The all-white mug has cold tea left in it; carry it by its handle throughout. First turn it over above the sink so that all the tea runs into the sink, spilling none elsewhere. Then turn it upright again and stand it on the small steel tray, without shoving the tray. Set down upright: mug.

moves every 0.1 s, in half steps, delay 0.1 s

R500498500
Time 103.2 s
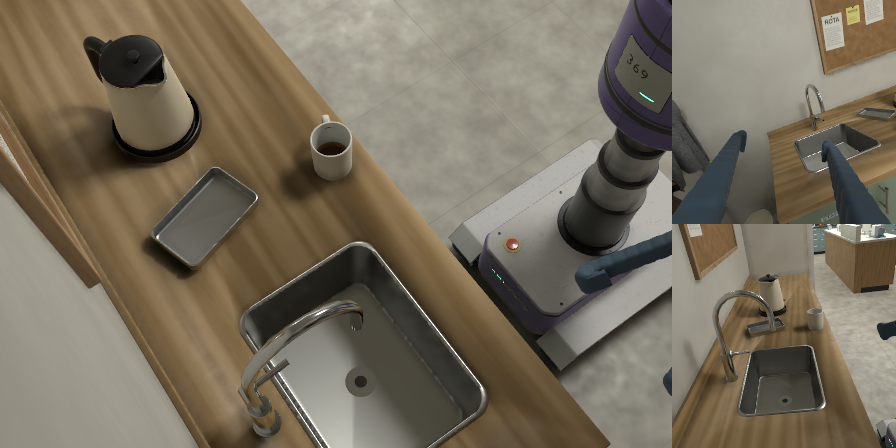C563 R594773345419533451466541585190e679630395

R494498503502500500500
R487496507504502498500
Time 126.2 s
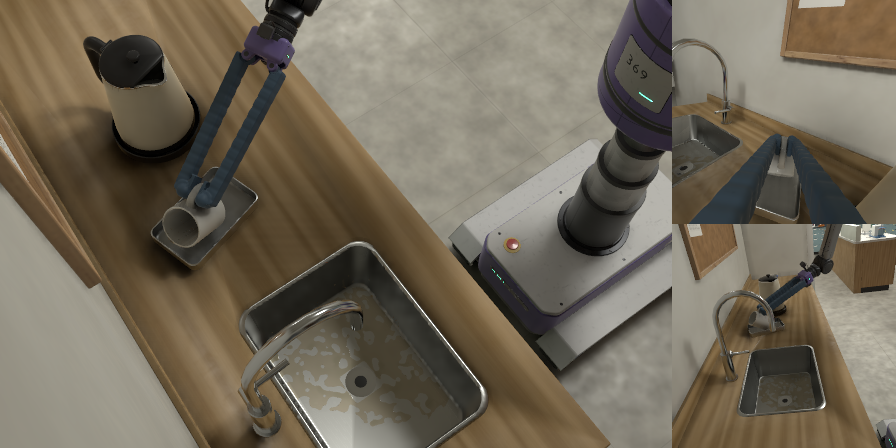C563 R427813424455538420412495547013e522674506

R502494498
R499494494
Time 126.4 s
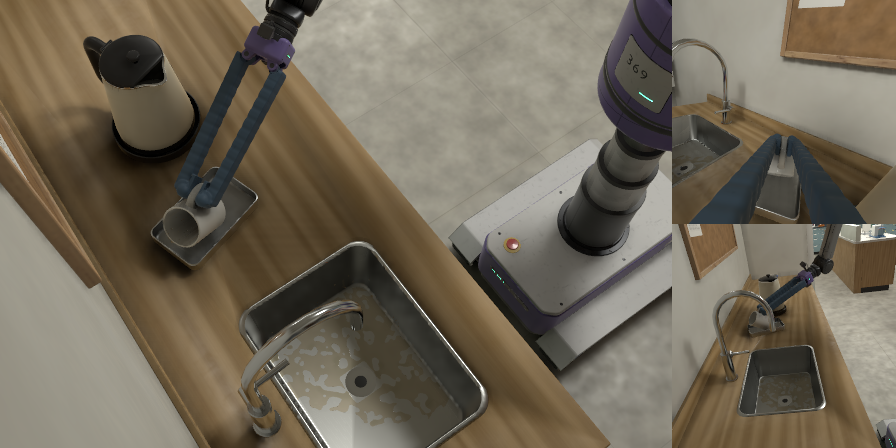C563 R427813423455538419412495547013e522674506

R499496492
R499496494
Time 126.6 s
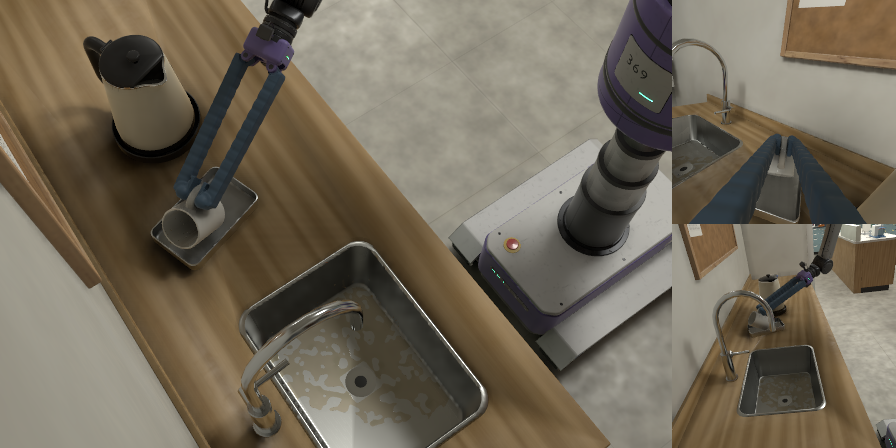C563 R426813422455539419412495547013e522674505

R499494494500502502500
R499494494
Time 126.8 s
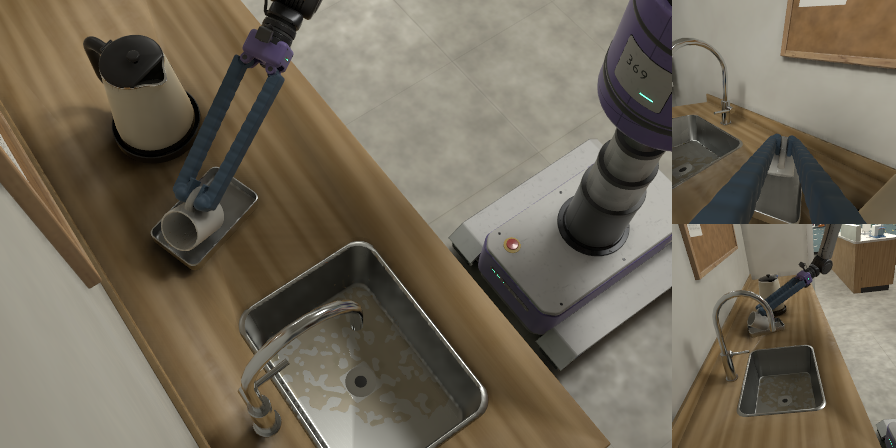C563 R426813421454538420412495547013e522674505

R499496492500500500500
R497496492
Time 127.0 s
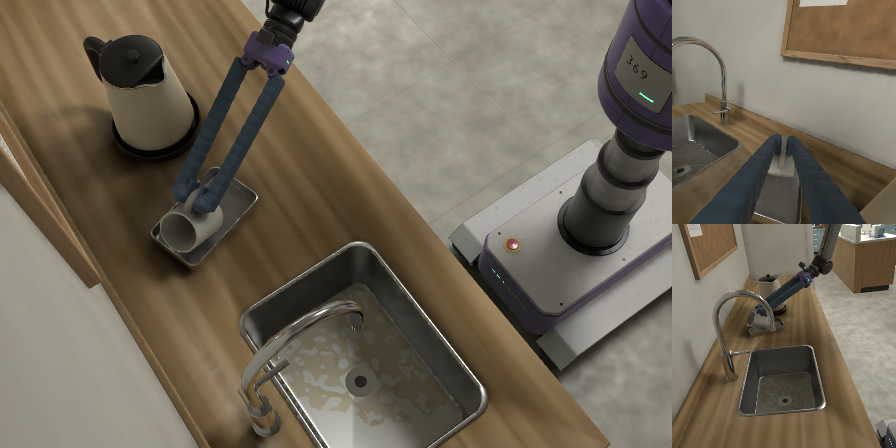C563 R426813420454539420412495548013e522674504

R497494494
R501494492
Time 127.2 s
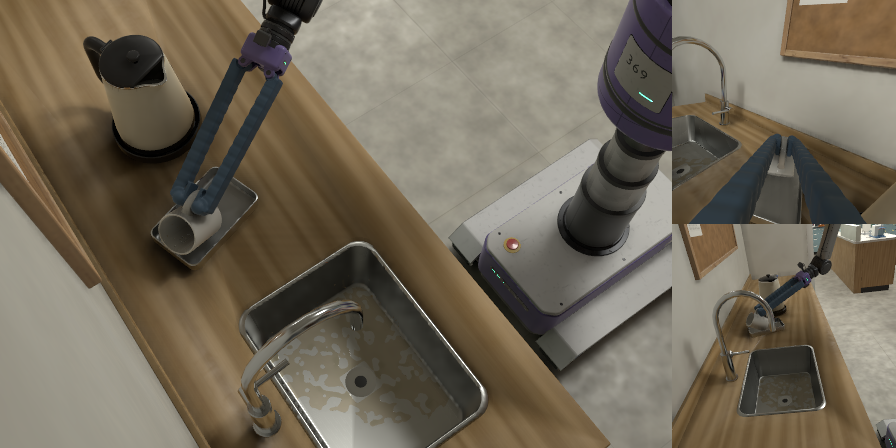C563 R425813420455539420412495547013e522675503

R501494492
R499494492
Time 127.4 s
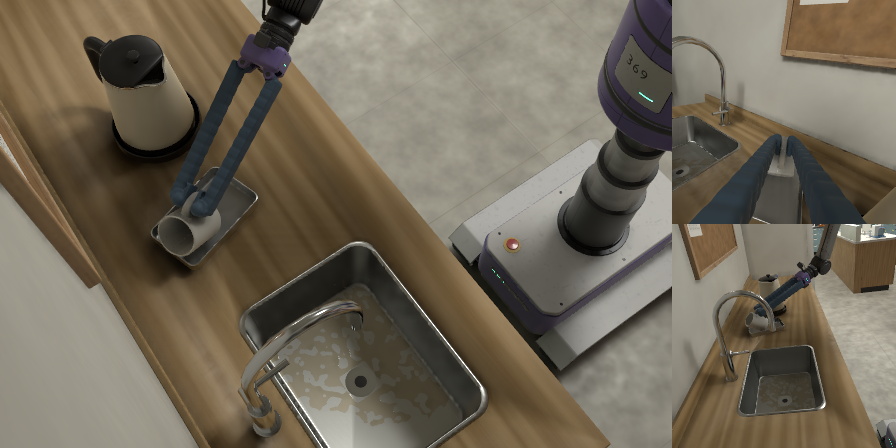C563 R425813419454539420412495547013e522675503

R499496494
R500498498
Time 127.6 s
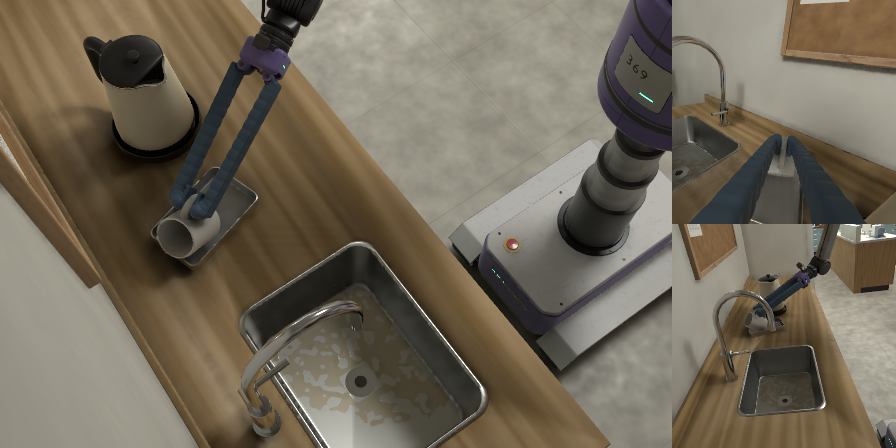C563 R425813418455539420412495547013e522675502

R500500502
R502500502
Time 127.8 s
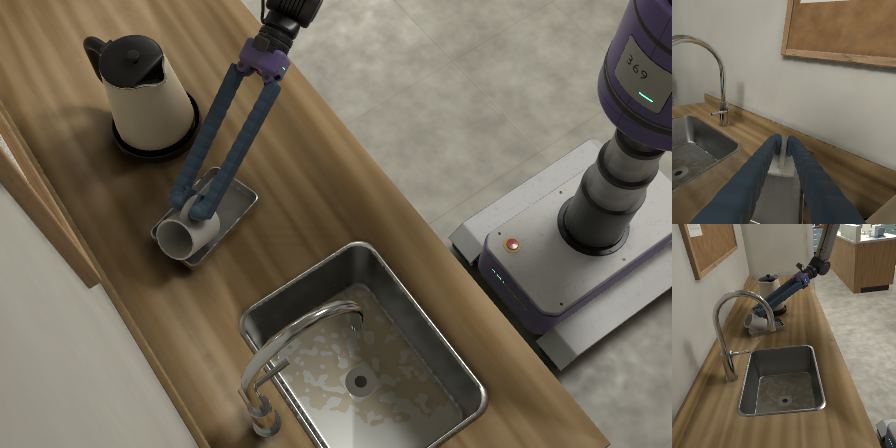C563 R424814418454539420412495547013e521676502

R502500502
R502500502
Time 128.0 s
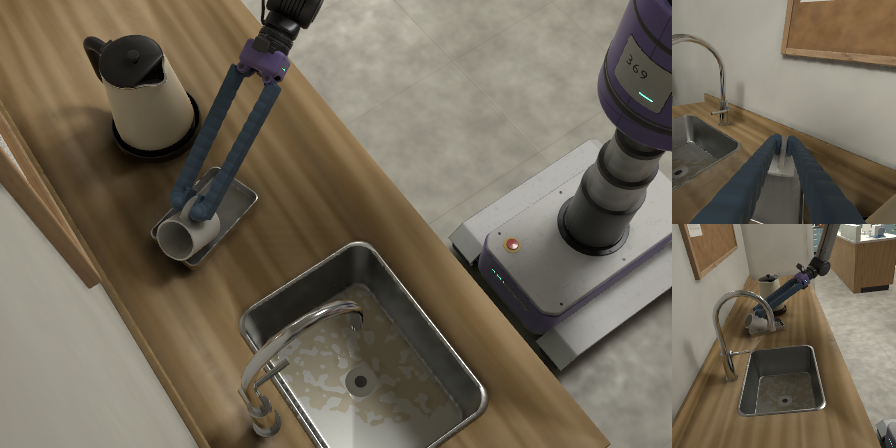C563 R425814418454538420412495547013e521676502

R502494502
hold
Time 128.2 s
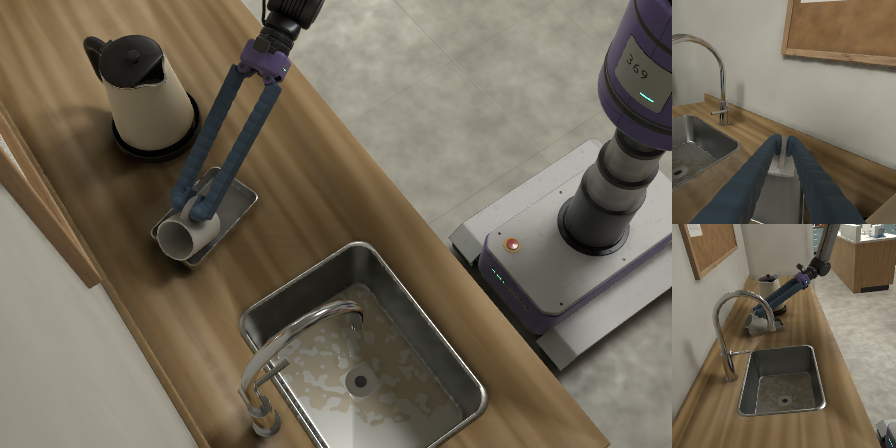C563 R425814418454538420412495548013e521676502

hold
hold
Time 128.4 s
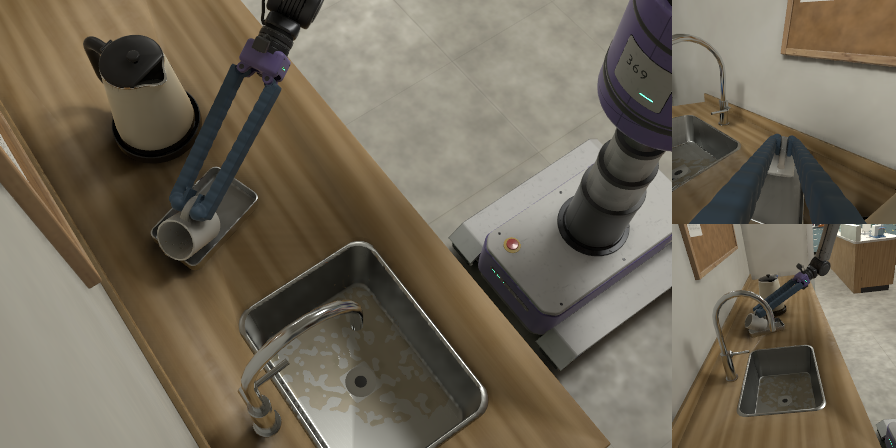C563 R425814418455539420412495547013e521676502

hold
hold
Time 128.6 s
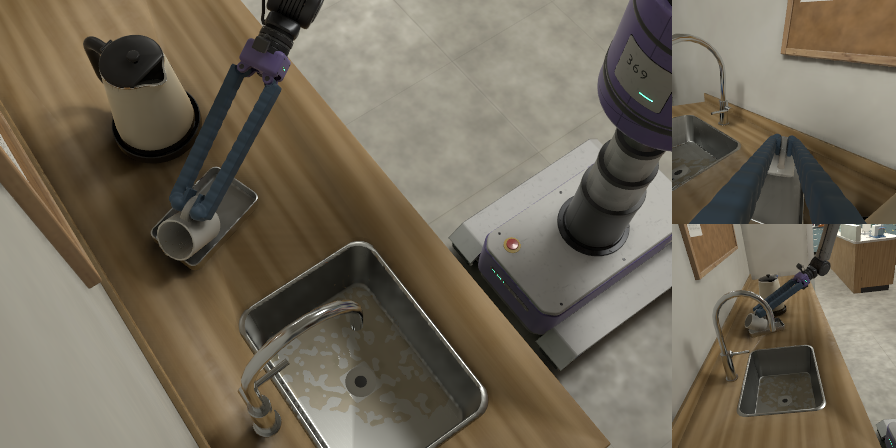C563 R425814418454539420412495547013e521676502

R502496504
R503498506
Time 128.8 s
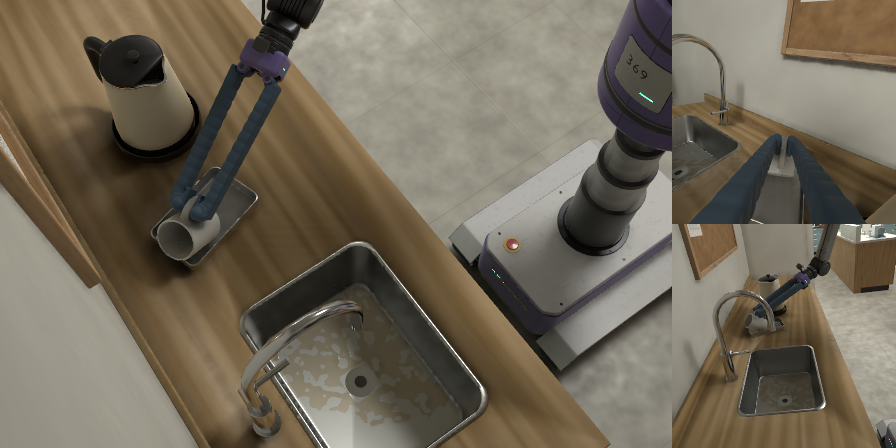C563 R425814418454539420412495547013e521676502

R505498512
R510500517
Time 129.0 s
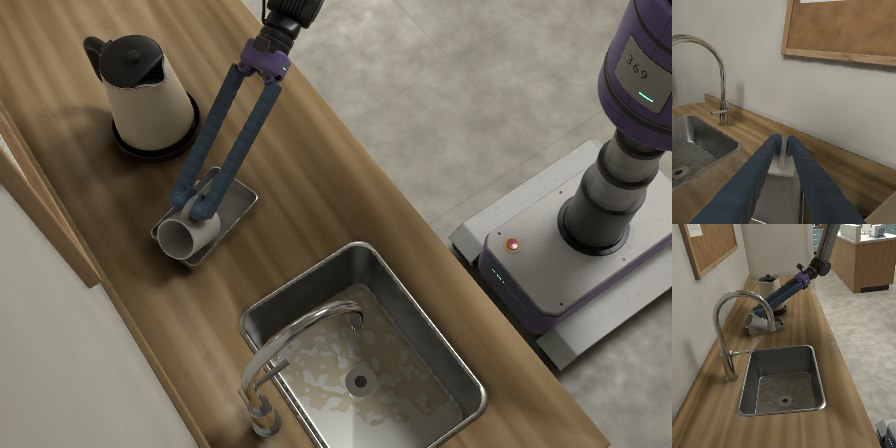C563 R425814419454538420412495547013e521676503

R512500521
R515502525500500498500
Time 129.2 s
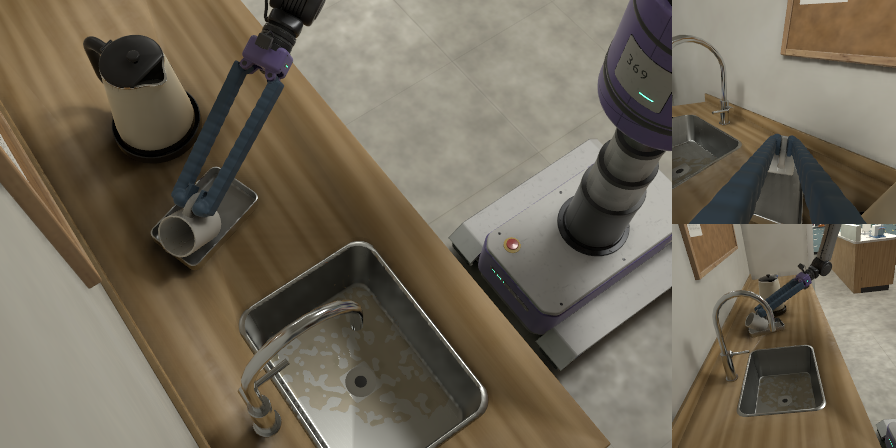C563 R426814421454538420412495548013e521676504

R515504527
R513506527500498498500
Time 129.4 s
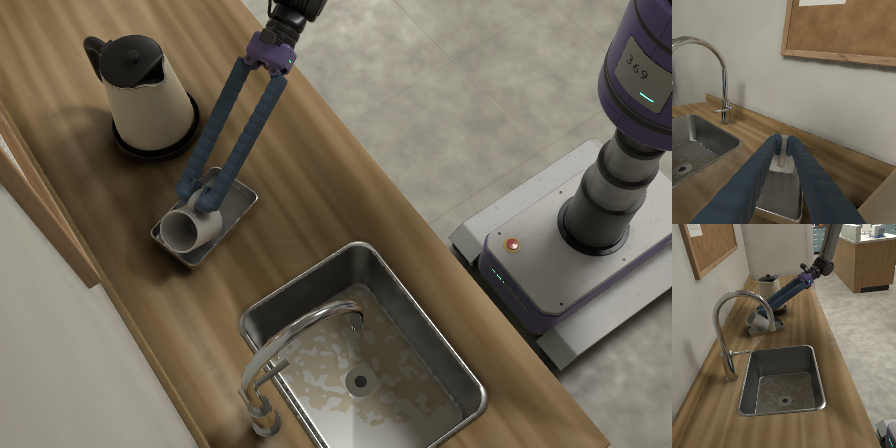C563 R427815423454538420412495548013e521676505

R513508527
R513510527500500498500
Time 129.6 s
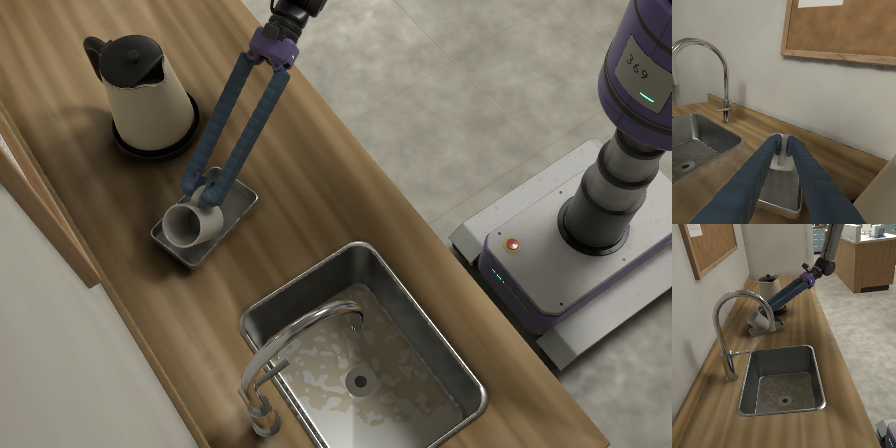C563 R429815427455538419412496547013e521677509

R515512525
R515512525502500498500
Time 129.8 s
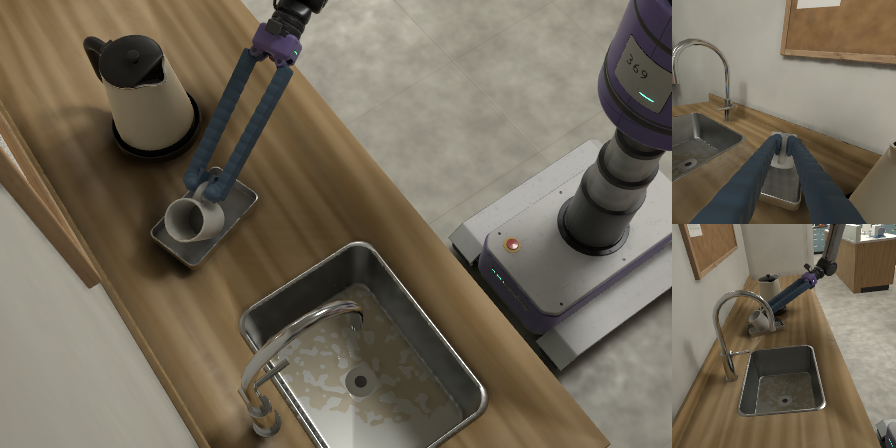C563 R430816429455537419412497548013e521677510

R514514523502498496500
R512514523
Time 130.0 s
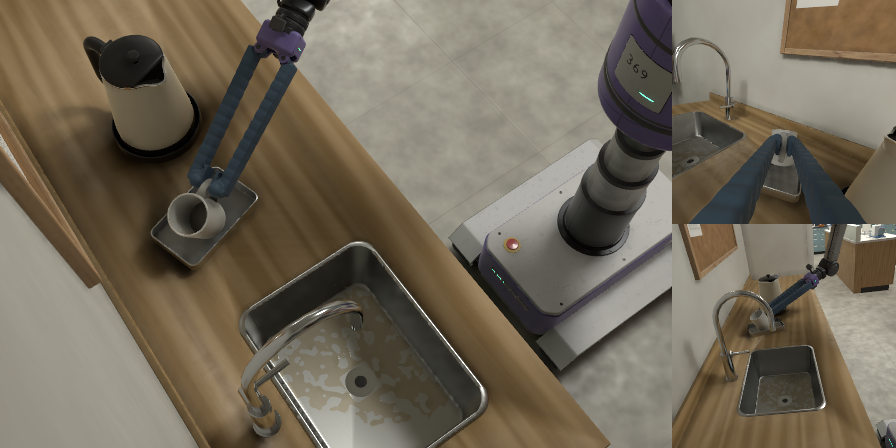C563 R431818432455538419412497548013e521677512

R510516523500500498500
R512516521
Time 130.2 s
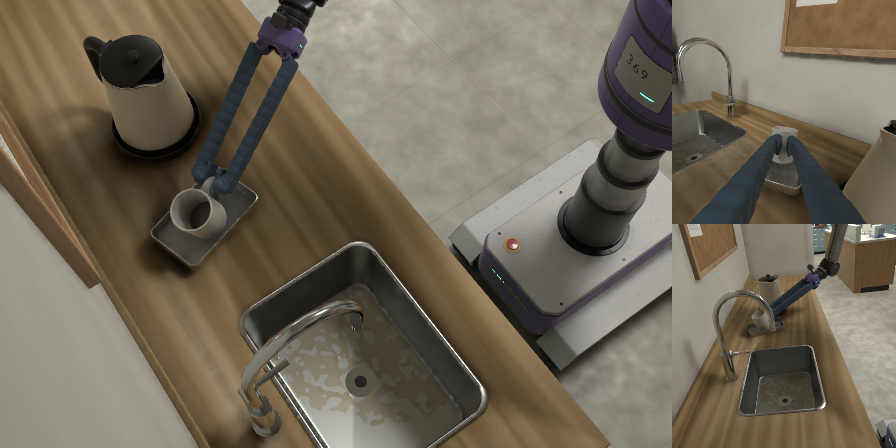C563 R432819434456538419412498547013e521678515

R512516519500500498500
R510516519
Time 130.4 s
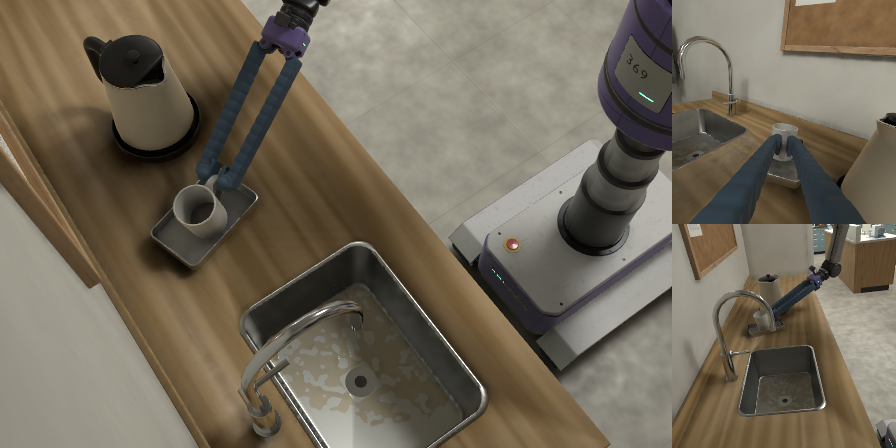C563 R434822437456538419412499547013e521681518

R508514517500500498500
R507512513
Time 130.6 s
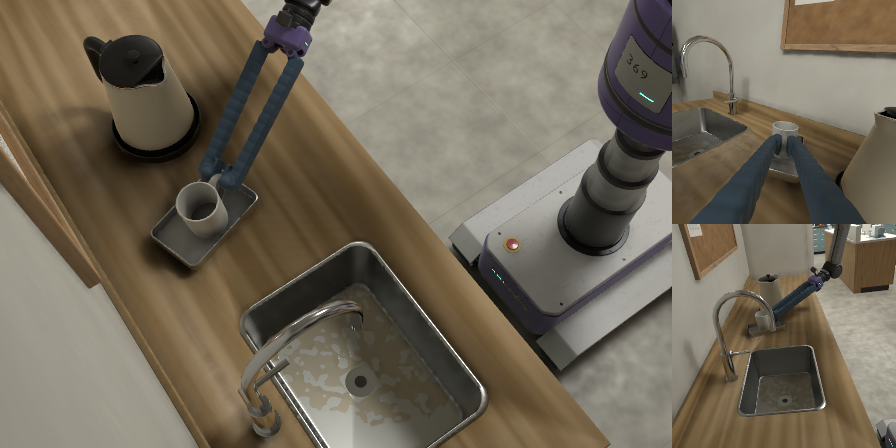C563 R435824439456538418412499547013e520683519

R505508508
R503504506
